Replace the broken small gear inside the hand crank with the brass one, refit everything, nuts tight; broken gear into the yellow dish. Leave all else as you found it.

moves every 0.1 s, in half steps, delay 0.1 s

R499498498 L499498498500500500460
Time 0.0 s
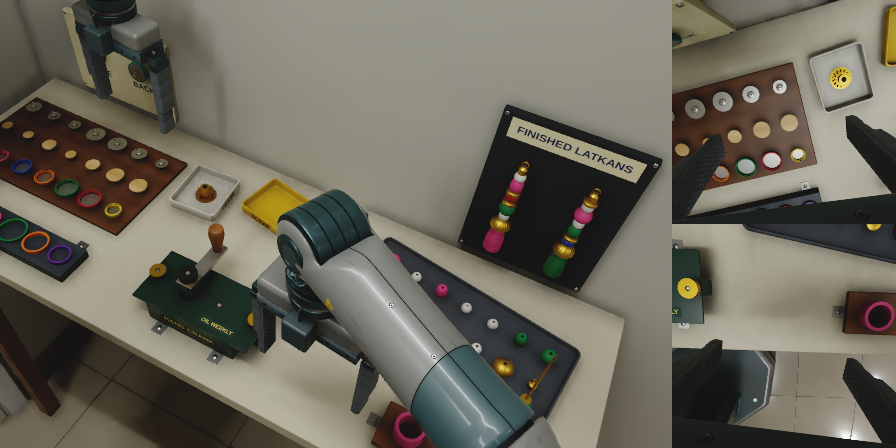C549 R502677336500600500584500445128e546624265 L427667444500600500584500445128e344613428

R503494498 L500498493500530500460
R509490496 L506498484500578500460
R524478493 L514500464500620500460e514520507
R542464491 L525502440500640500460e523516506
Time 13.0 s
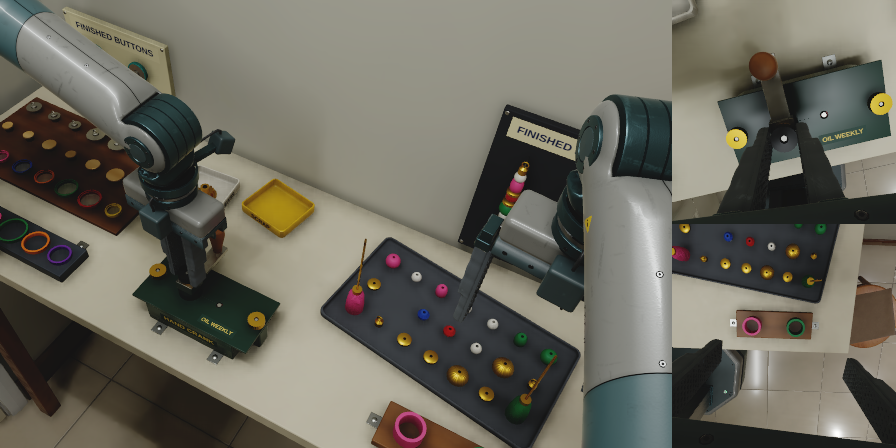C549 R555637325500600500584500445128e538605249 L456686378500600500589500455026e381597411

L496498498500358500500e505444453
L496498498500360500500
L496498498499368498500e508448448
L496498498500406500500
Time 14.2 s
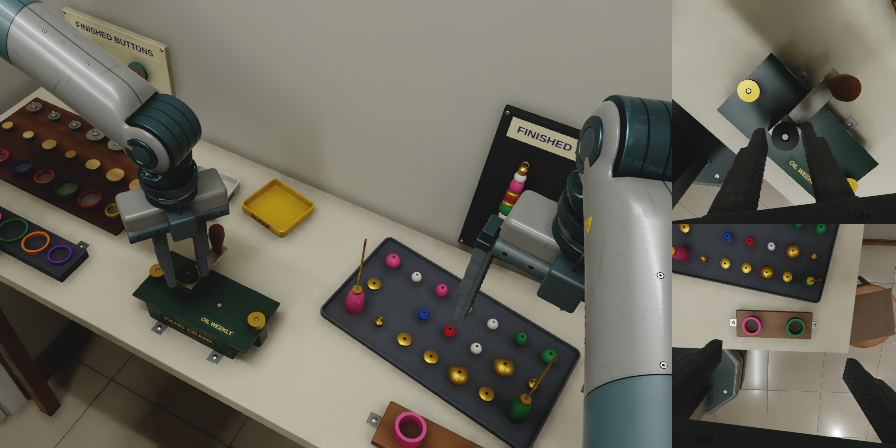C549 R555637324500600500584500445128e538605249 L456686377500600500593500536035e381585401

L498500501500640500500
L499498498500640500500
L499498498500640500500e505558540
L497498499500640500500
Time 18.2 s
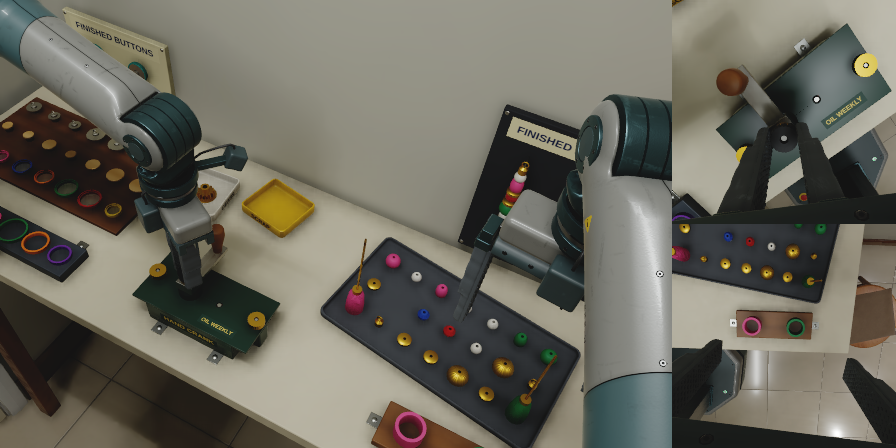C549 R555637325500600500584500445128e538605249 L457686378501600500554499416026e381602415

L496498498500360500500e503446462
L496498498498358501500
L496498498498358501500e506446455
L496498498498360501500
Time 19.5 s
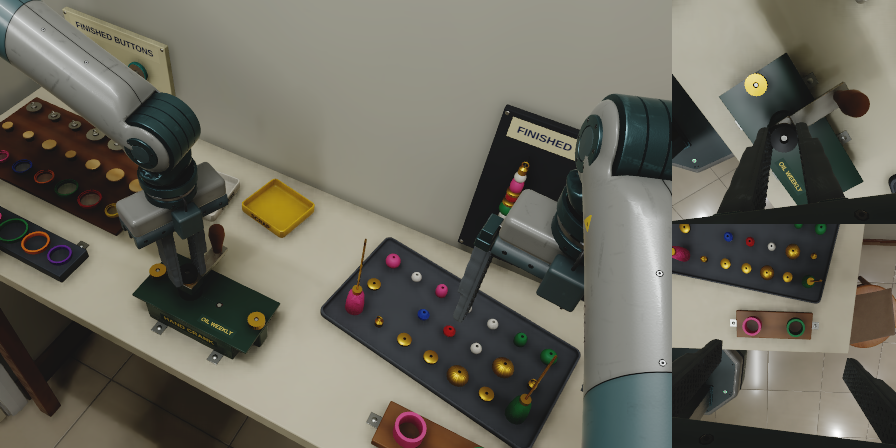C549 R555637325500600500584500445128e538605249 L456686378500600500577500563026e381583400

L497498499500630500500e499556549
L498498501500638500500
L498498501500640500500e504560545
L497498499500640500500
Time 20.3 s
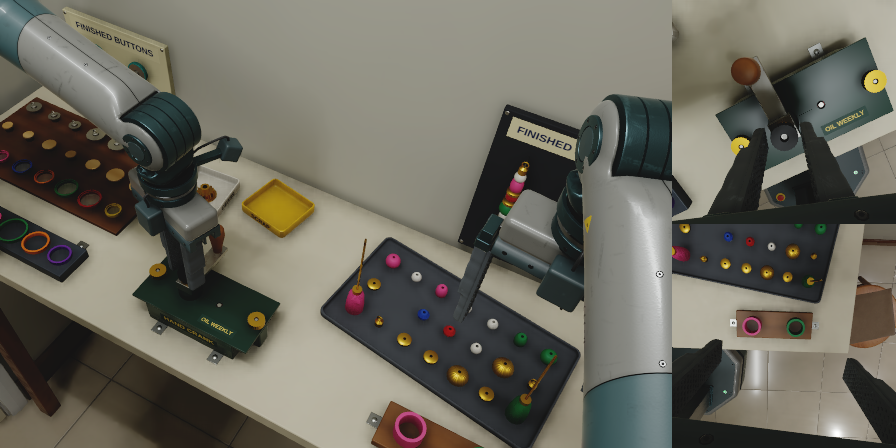C549 R555637325500600500584500445128e538605249 L456686378500600500562500422035e381600413

L497498499502642499500
L497500499502640499500e509546520
L497500499502640499500
L497498499500640500500
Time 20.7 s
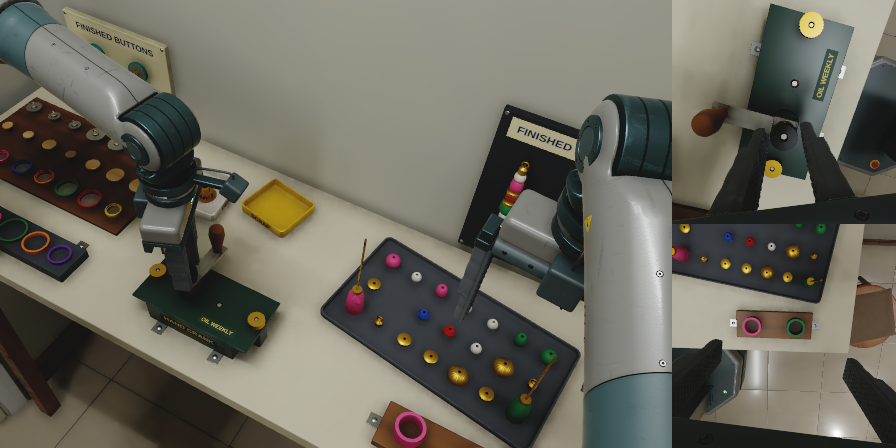C549 R555637325500600500584500445128e538605249 L456686377500600500483500401035e382609418

L497498499500640500500e510546515
L497498499500640500500
L497500499500640500500e510540510
L497498499500642500500
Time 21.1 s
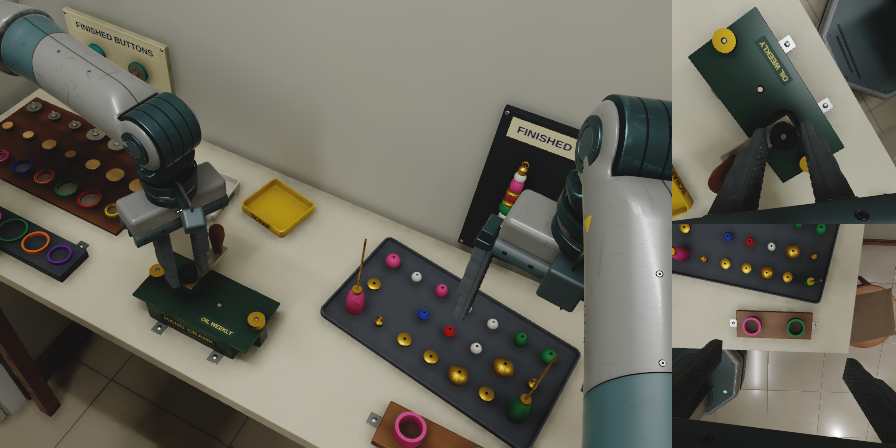C549 R555637325500600500584500445128e538605249 L456686378500600500421500438035e383617421

L497498499502642499500
L499498498502642499500e508536509
L497500499500640500500
L497500499500640500500
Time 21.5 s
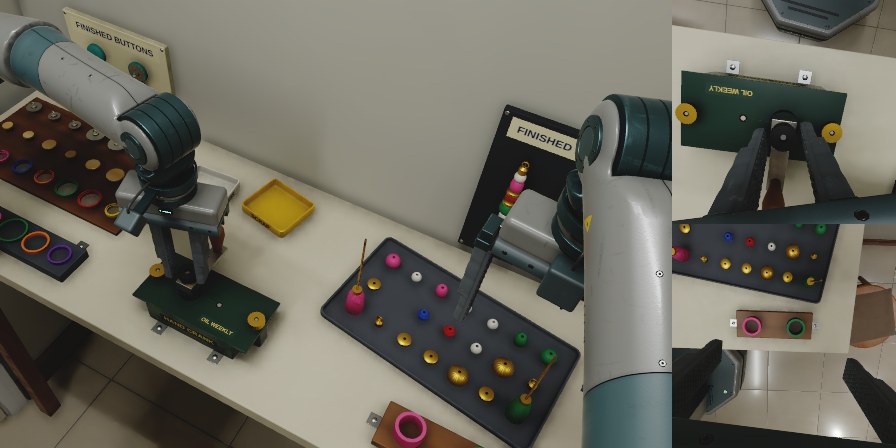C549 R555637325500600500584500445128e538605249 L456686378500600500402500518035e384624423

L497498499500640500500
L497498499500632500500e506530506
L497498499500594500500
hold
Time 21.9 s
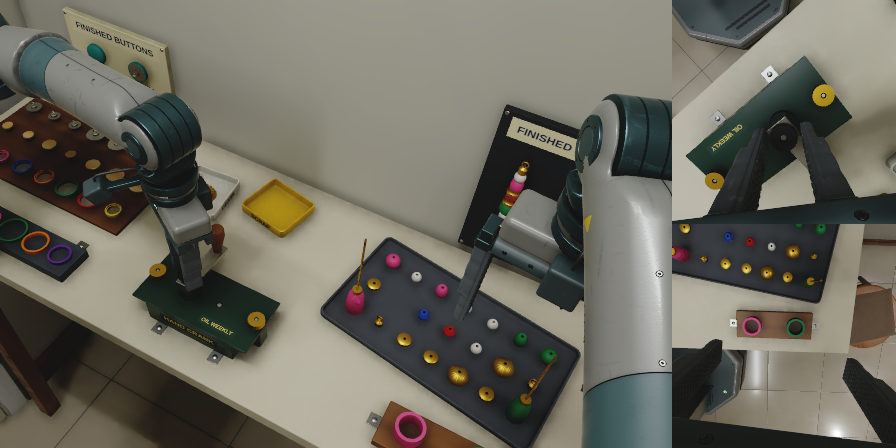C549 R555637325500600500584500445128e538605249 L456686378500600500455500589035e386630424

L498498497500516500500
hold
hold
L497500499499452498465
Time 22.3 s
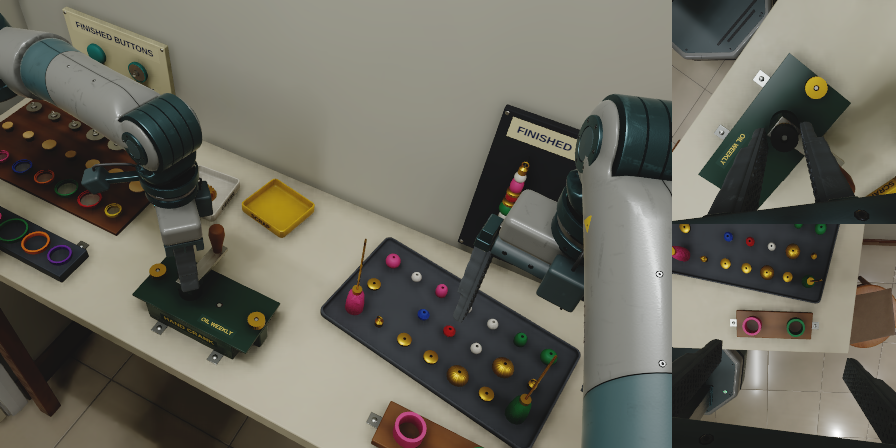C549 R555637325500600500584500445128e538605249 L456686377500600500467500594035e386630424

L497500499499406498500
L497498499500370500500
L497498499500362500500e496468493
L497498499500360500500
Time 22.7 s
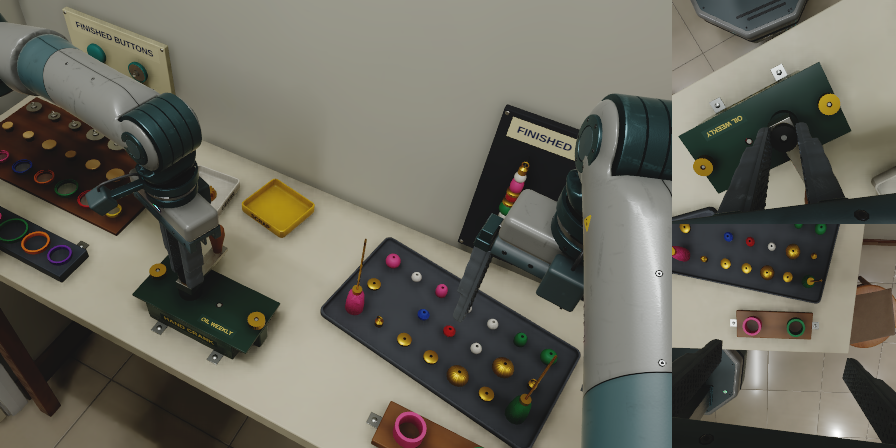C549 R555637325500600500584500445128e538605249 L456686377500600500424500565026e386628424

L497498499500358500500e490460492
L497498499500358500500
L497498499500358500500
L496498501500360500500e497464488
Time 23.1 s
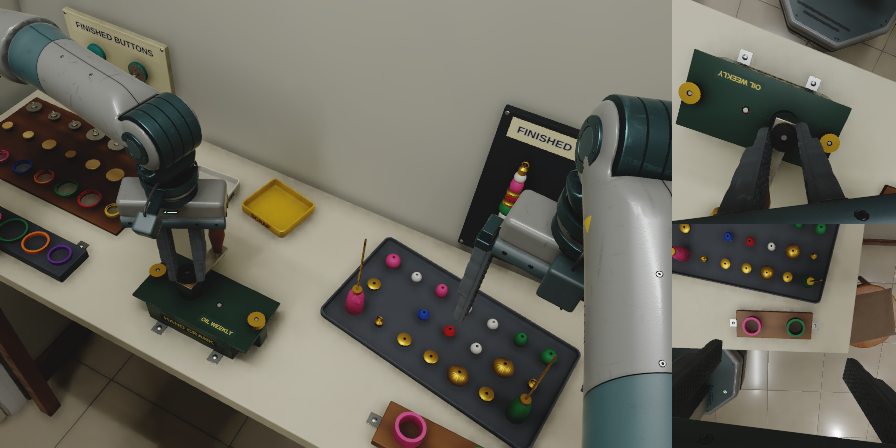C549 R555637325500600500584500445128e538605249 L456686377500600500401500486026e384622422

L496498501500360500500
L496498501500360500500e494456485
L496498501500358500500
L494498499500358500500e498454479
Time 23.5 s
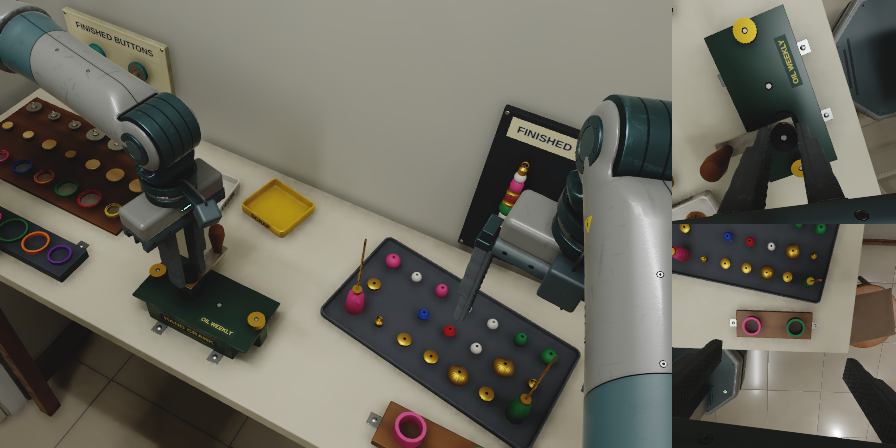C549 R555637325500600500584500445128e538605249 L456686377501600500445500417026e382615420

L494498499498360501500
L494498499498360501500e499454477
L494498499498360501500
L496498498498358501500e500450471
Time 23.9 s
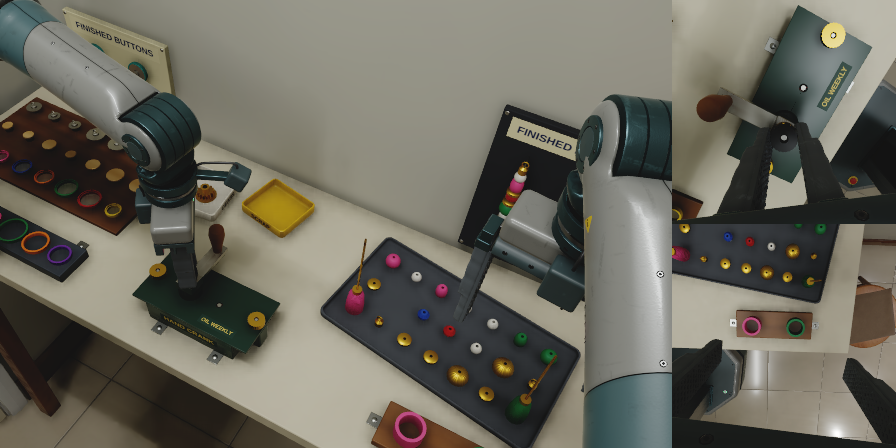C549 R555637325500600500584500445128e538605249 L456686378501600500515500401026e381607417

L496498498498360501500
L496498498500360500500
L496498498500360500500e501450466
L496498498499358498500
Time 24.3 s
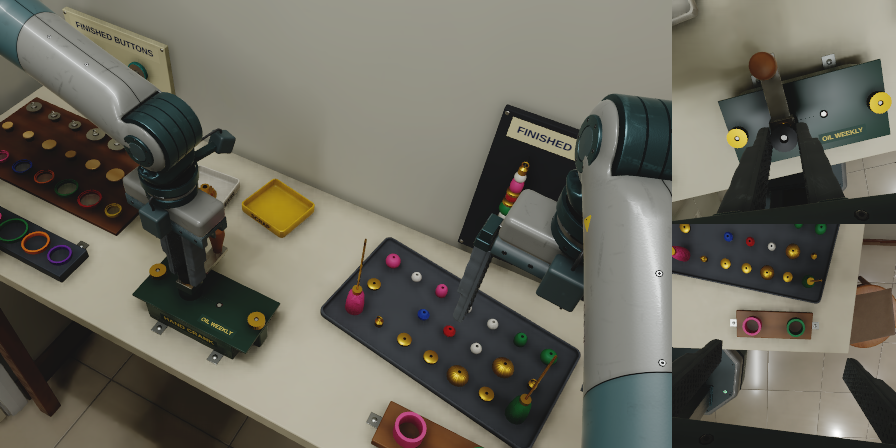C549 R555637325500600500584500445128e538605249 L456686378500600500589500454026e381598412

L496498498499358498500e501444456
L496498498500360500500
L496498498500368500500
L497498499500406500500
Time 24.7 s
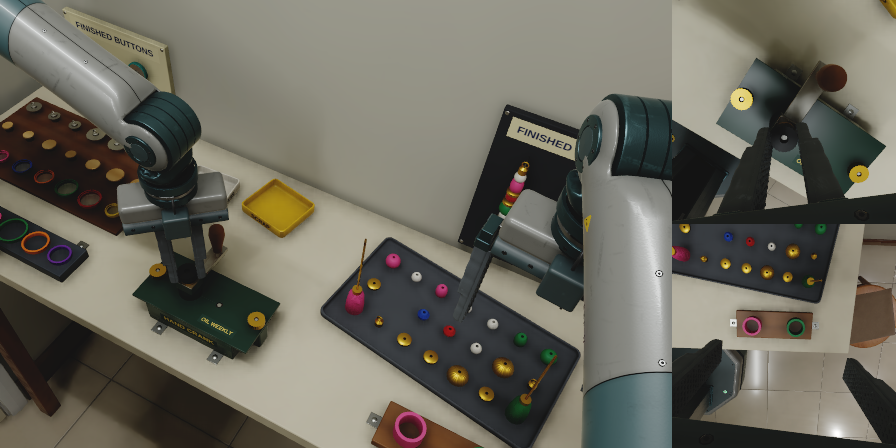C549 R555637325500600500584500445128e538605249 L456686378500600500593500536026e381588404

hold
hold
hold
hold
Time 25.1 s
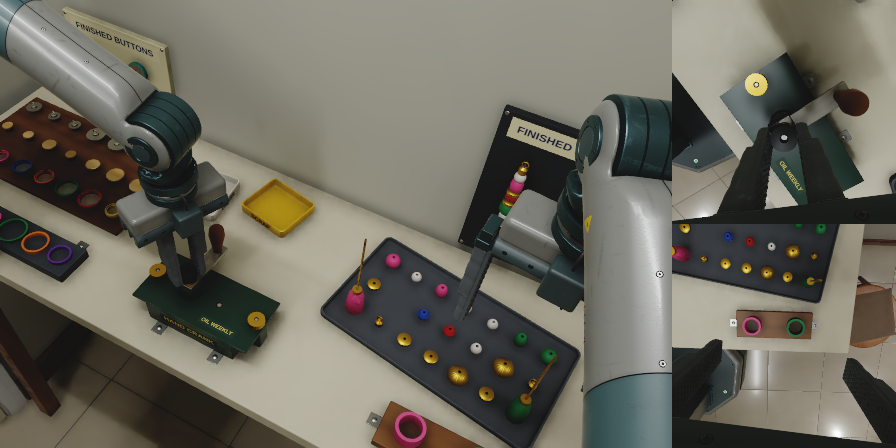C549 R555637325500600500584500445128e538605249 L456686377500600500578500563026e381584400

L497498499500512500510e504502502
L497498499500522500509
L497498499500520500500
hold
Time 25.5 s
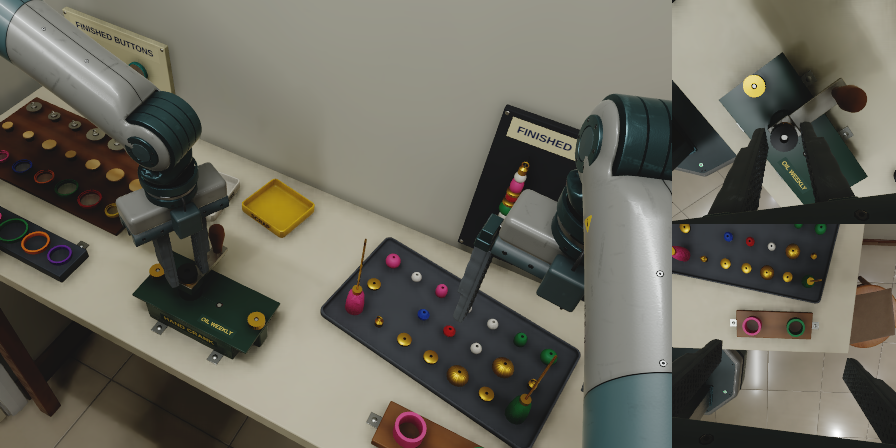C549 R555637325500600500584500445128e538605249 L456686377500600500582500557035e381584400

hold
hold
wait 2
L497500499500462500465
L497498499500428500500
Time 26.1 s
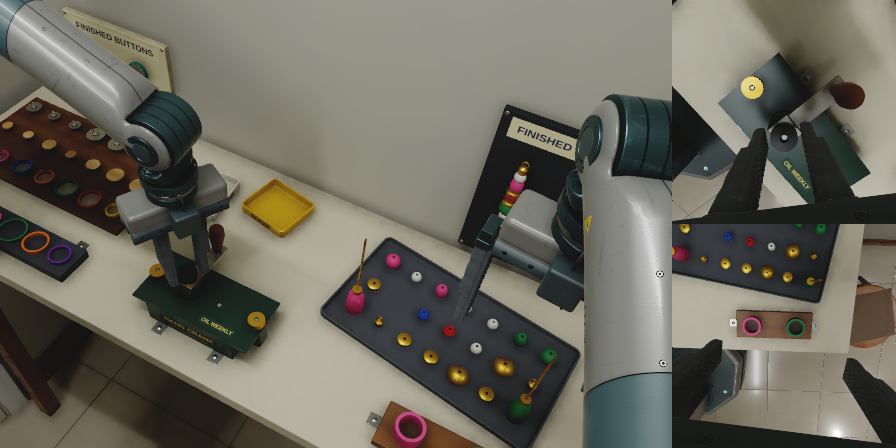C549 R555637325500600500584500445128e538605249 L456686377500600500584500555035e381584401

L497496499500430500500
L496494498
L497494499
hold
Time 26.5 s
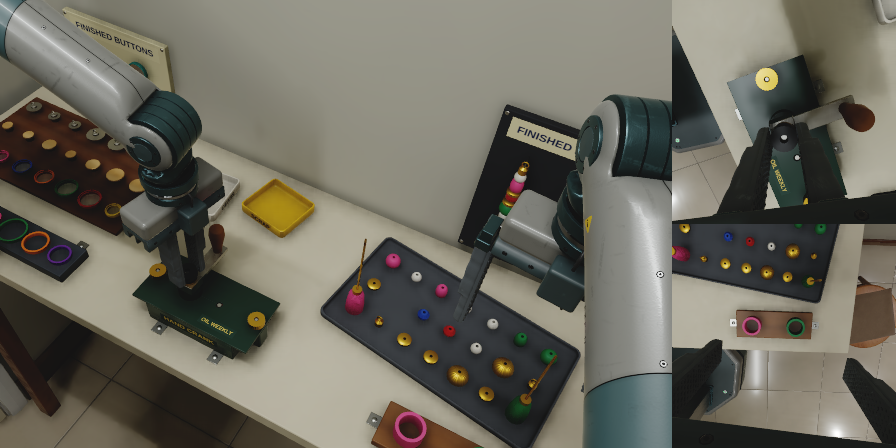C549 R555637325500600500584500445128e538605249 L456686377500600500560500580026e382581397

hold
hold
L497474499500506500500
L502454496500516500500e491492494
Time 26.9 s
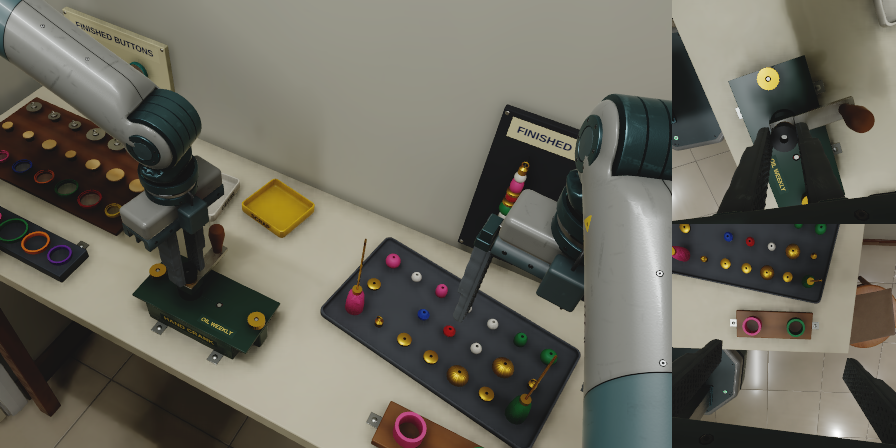C549 R555637325500600500584500445128e538605249 L456685377500600500560500580026e382581397

L524452482502532499500
L549474462500548500500
L582502442500564500500
L604526429500576500500e612558484
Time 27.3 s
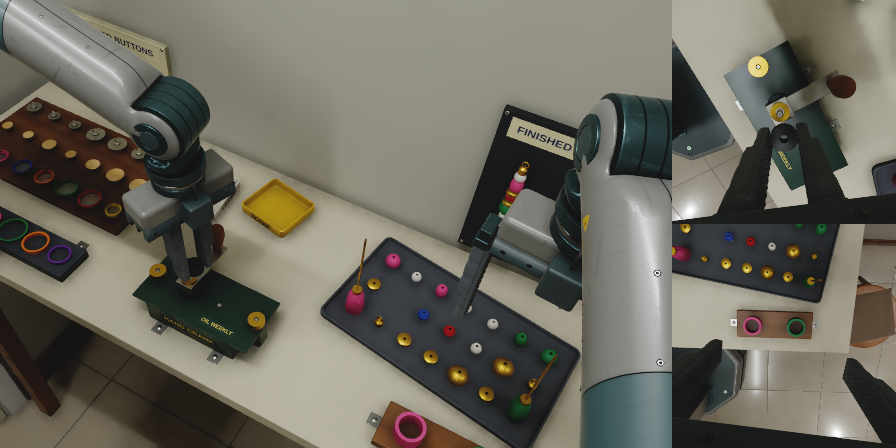C549 R554637325500600500584500445128e538605249 L460679375500600500572500570026e383580396

L614540423499582498500e623570475
L613548421501584497500e625576466
L611554422501586497500e620586463
L610558423501586497500e618592456
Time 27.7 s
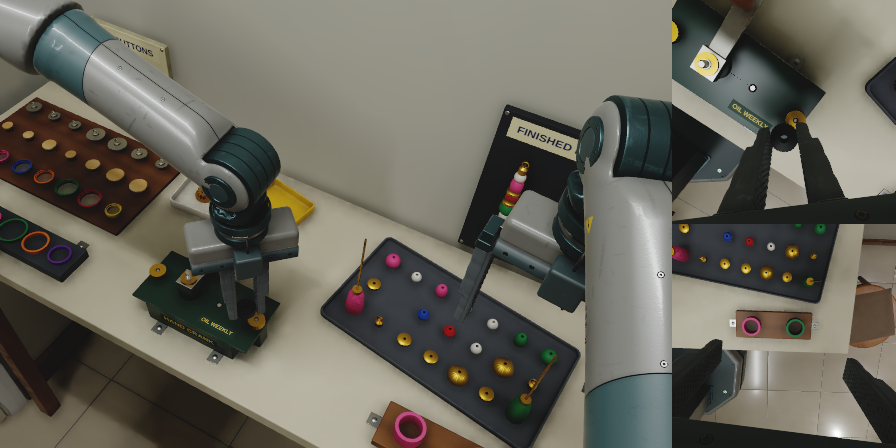C549 R555637325500600500584500445128e538605249 L481686361499600500597501523026e403591392

L608564424499586498500e613598450
L603568428499582498500e604598444
L584566443501572497500
L558558458501556497500
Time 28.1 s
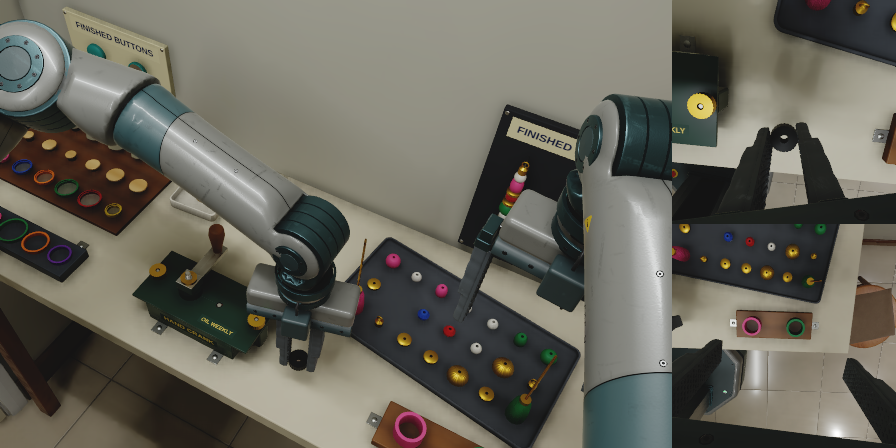C549 R555637325500600500584500445128e538605249 L500697348499600499596501473026e423607383

L531544479501534497500
L512532492
L500520500
L497512499
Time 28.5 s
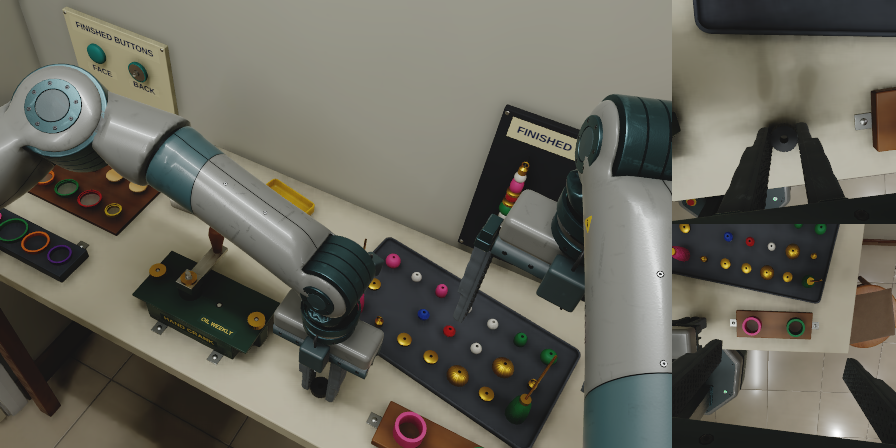C549 R555637325500600500584500445128e538605249 L506705344500600500589500454026e431617379

L497506499
L497502499500500500519
hold
hold
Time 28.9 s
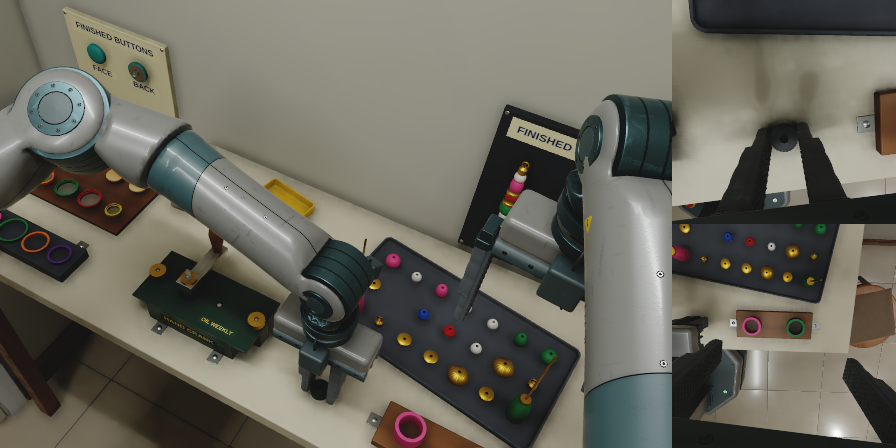C549 R555637325500600500584500445128e538605249 L506706344500600500589500454043e431618379

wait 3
L497486499
L497474499
L497460499
L494454502499500498494
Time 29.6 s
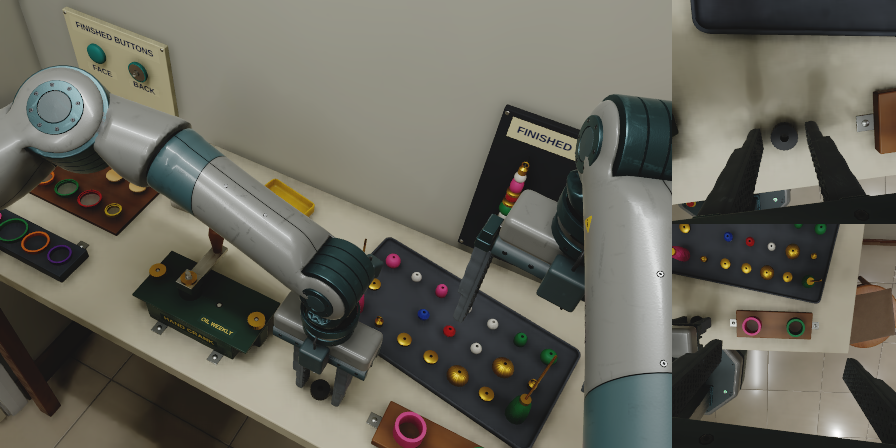C549 R555637325500600500584500445128e538605249 L506706344500600500589500454045e431617379

L474448515e476466514
L449446532
L419444552
L397446565
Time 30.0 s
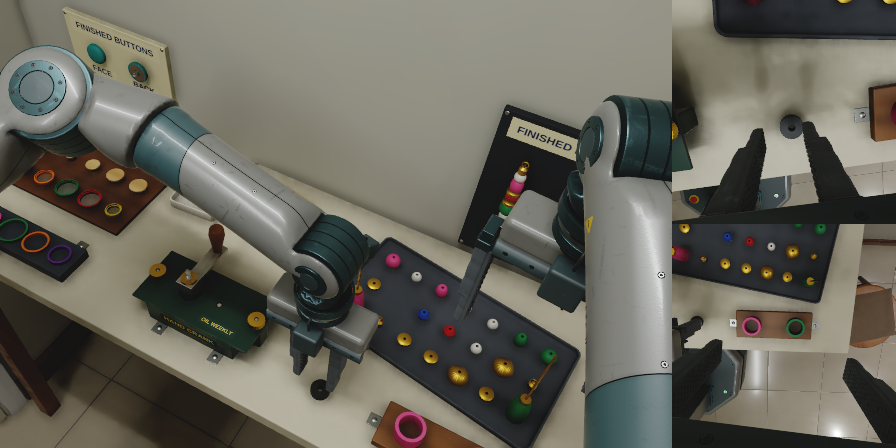C549 R555637325500600500584500445128e538605249 L503697346500600500589499454039e426611381

L386448575e401450579
L380450576501500502500
L380454576
L379458577
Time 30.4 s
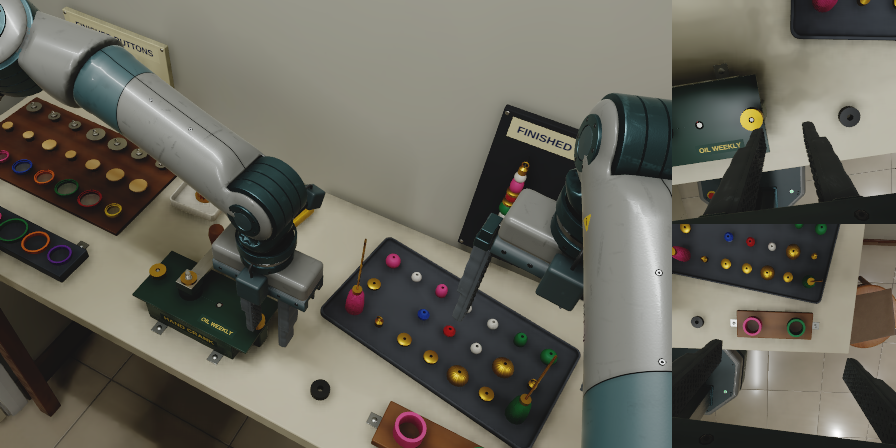C549 R554637325500600500584500445128e538605249 L485688358501600500589499454039e409602395

L377464579e382476568
L380468576e383480560
L403482561e408490546
L432494542e439500532
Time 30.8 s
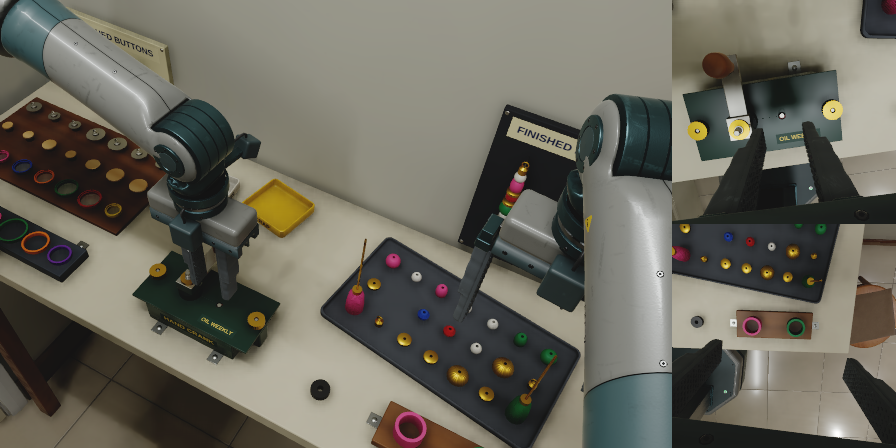C549 R555637325500600500584500445128e538605249 L465681372501600500589499454039e388596407

L464502522
hold
hold
hold
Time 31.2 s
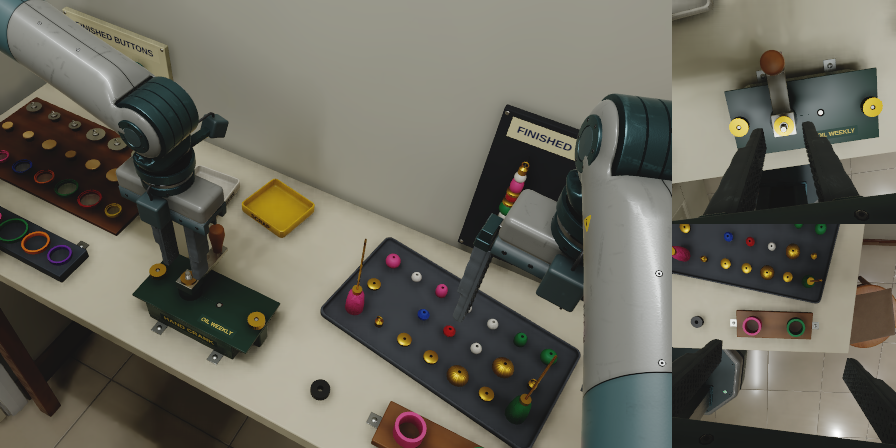C549 R555637325500600500584500445128e538605249 L456681377500600500589500454039e380596411

hold
L497512499
L497526499
L497536499
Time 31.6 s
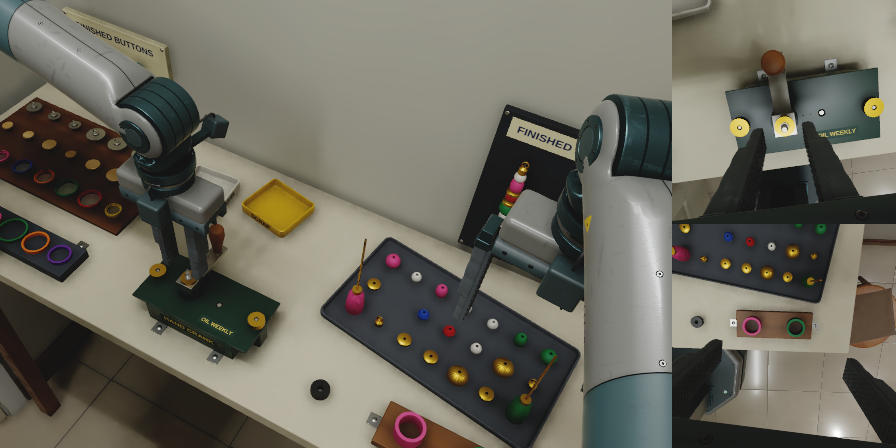C549 R555637325500600500584500445128e538605249 L456681377500600500589500454039e380596411

L497536499
L497526499
L497516499
hold
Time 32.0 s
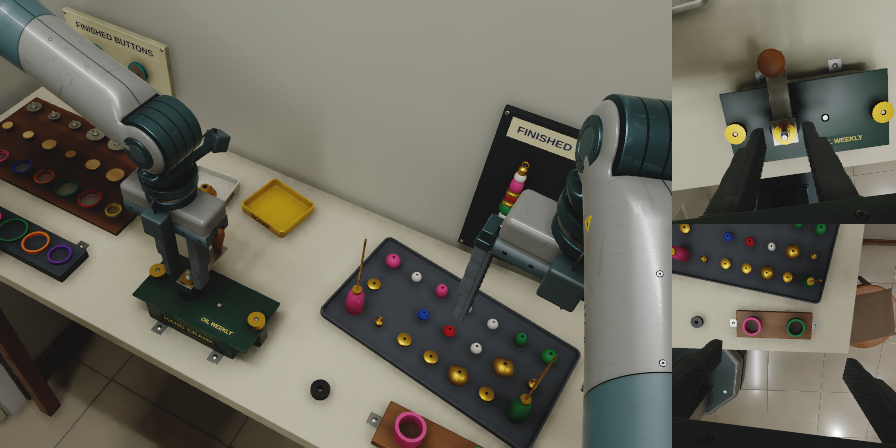C549 R555637325500600500584500445128e538605249 L456687377500600500589500454039e381599412

hold
hold
L497498499500498500460
hold
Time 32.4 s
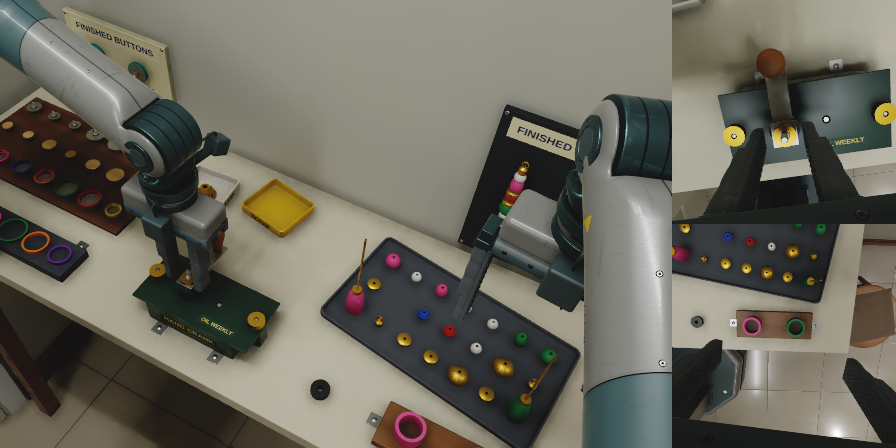C549 R555637325500600500584500445128e538605249 L456688377500600500589500454039e381599413

hold
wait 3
L497486499
L497472499
L497456499
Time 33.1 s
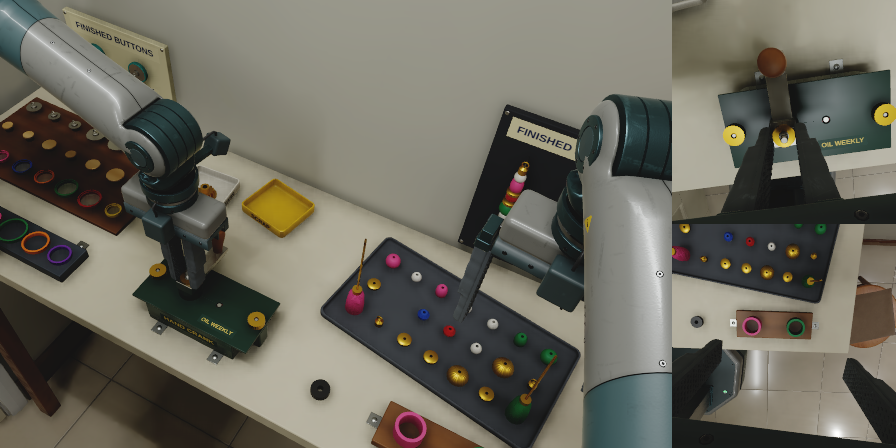C549 R555637325500600500584500445128e538605249 L456688377500600500589500455023e381599413

L501448497
L524454489e518484480
L551466480e549490469
L583484466e582502457
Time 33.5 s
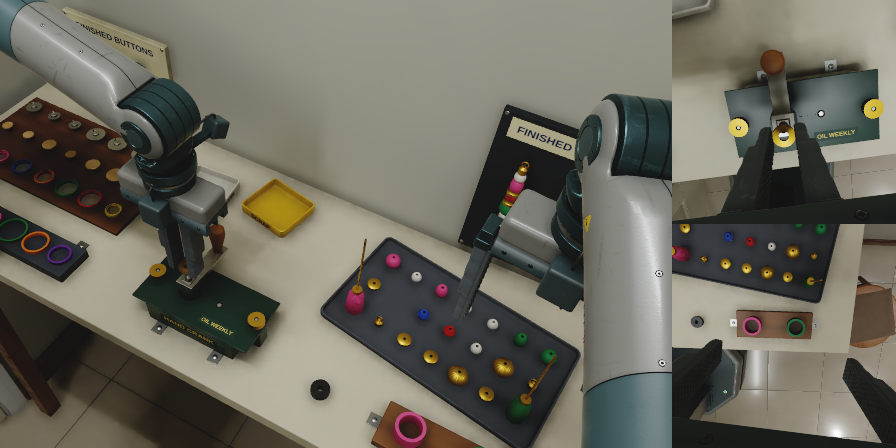C549 R554637325500600500584500445128e538605249 L456681377500600500589500455023e381596411

L605498458e602514450
L616510453e610526445
L617516452e612532441
L616522453e610540438
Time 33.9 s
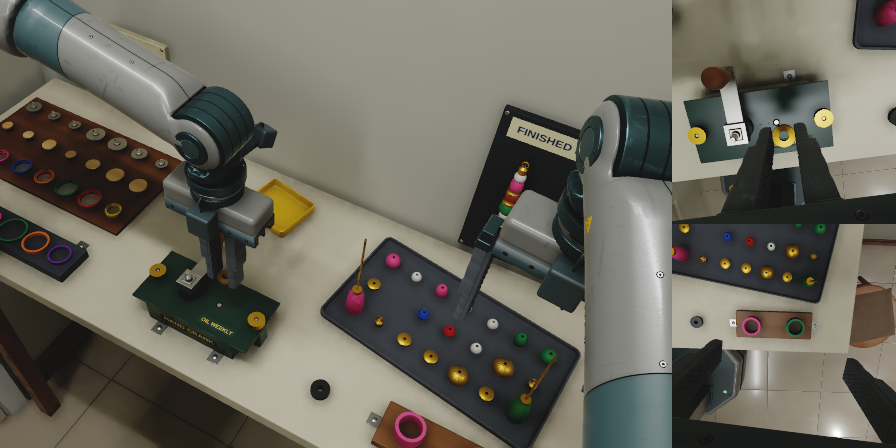C549 R555637325500600500584500445128e538605249 L474679371499600500589501455023e396597403

L611526454e603544435
L592530462e586544444
L569534470e566540458
L538542484e540536480
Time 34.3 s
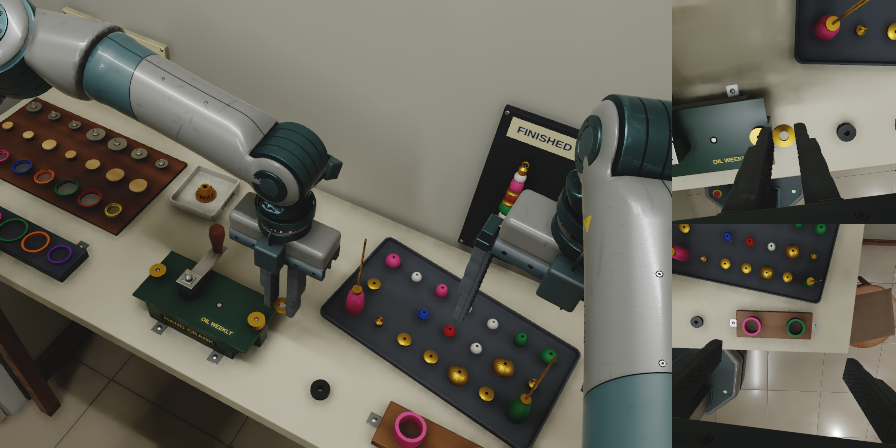C549 R555637325500600500584500445128e538605249 L493684363499600500589501455023e414604392

L514556493e525536498
L502578499e517542508
L498594501e518550512
L497588499e517548510
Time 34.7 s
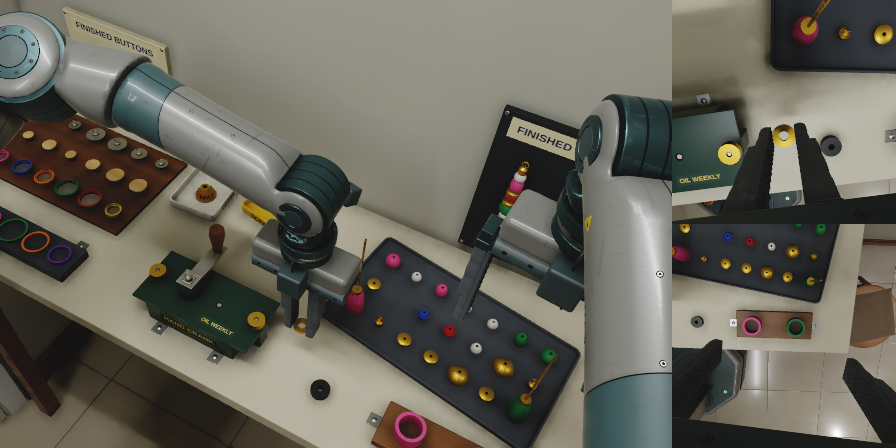C549 R554637325500600500584500445128e538605249 L498693361500600500589500455023e419610390

L497566499e514540507
L497538499e509526503
L497520499e506516501
Le504508499
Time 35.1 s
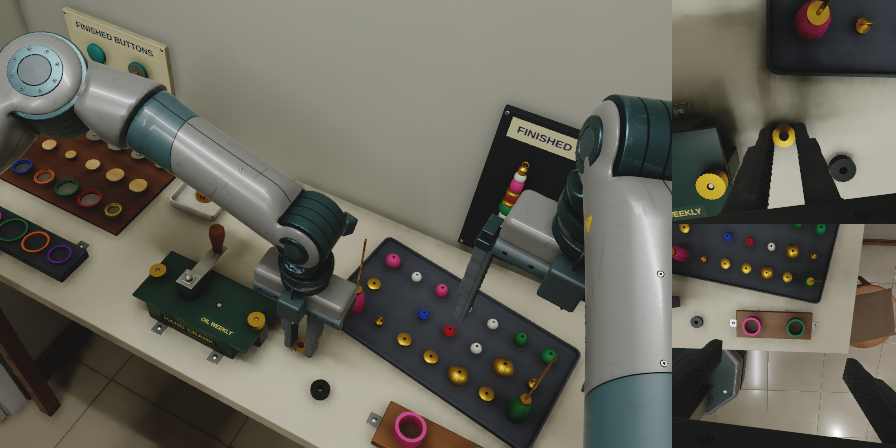C549 R555637325500600500584500445128e538605249 L499705361500600500589500455023e422616391

L496502498500502500517
hold
hold
L497498499
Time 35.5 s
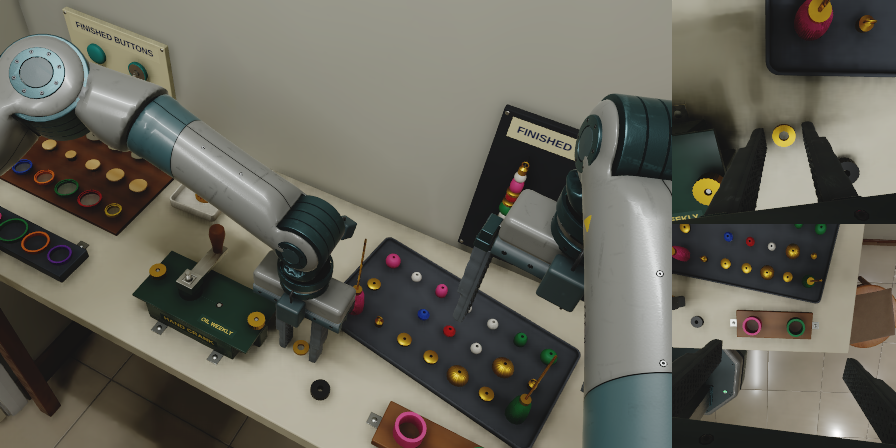C549 R555637325500600500584500445128e538605249 L498707361500600500589500454039e422617391

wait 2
L497480499
L497458499
L497422499
L497400499e487458487
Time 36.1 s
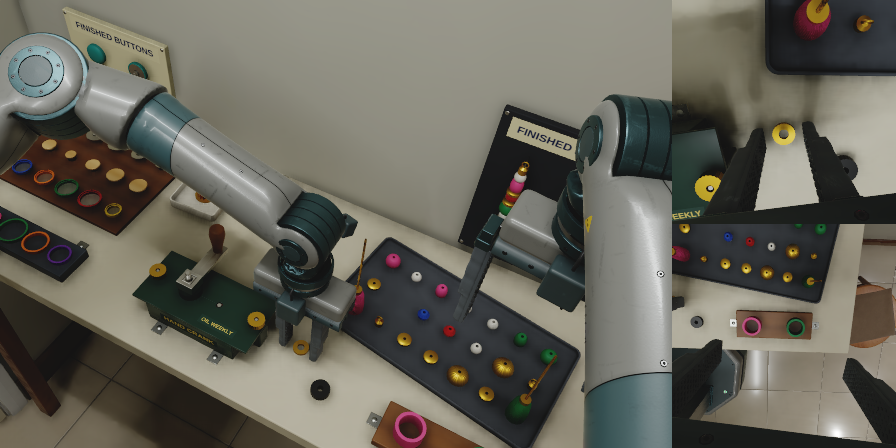C549 R555637325500600500584500445128e538605249 L498705361500600500589500454040e421616391

L498396501e486454483
L494406502e485458486
L471428510e472464505
L444446521500498500508e451464528
